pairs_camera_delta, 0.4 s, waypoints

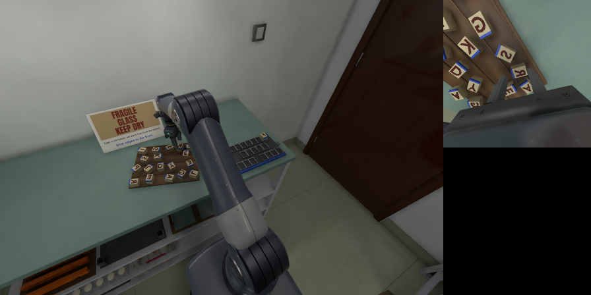R -218 -27 861, 0 69 73, 16 -72 68, 46. Base. Head -26 47. Camera 1522, 0 -68 -73

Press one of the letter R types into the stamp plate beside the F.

position x=+2 y=+16 z=+24 rotation rx=+0.5 ry=-0.4 rz=+0.3 | base forward=+0 left=+0 turn_left=+0.0 | head pan=+0.2 tilt=+0.0
